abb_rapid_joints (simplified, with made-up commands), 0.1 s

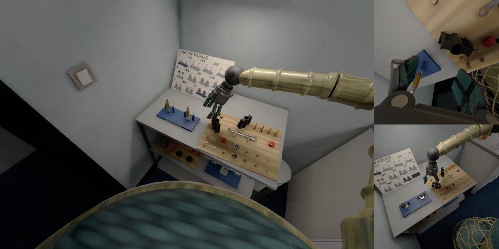R joints 99 32 74 102 113 62 -51, 699 37 136, -14 36 -92, -92 -38 -1, 86. Torso joints 659. Camera 125 18 683, 62 16 -76, 25 -97 0
MoveAbsJ [99.0,32.3,74.1,102.2,112.9,61.6,-50.7], v10, fine, tool0;
g_MoveTo 86.2;
Set_torso [659.0];

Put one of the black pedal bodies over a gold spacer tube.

MoveAbsJ [105.6,28.0,68.0,104.4,105.4,68.0,-43.4], v300, fine, tool0;
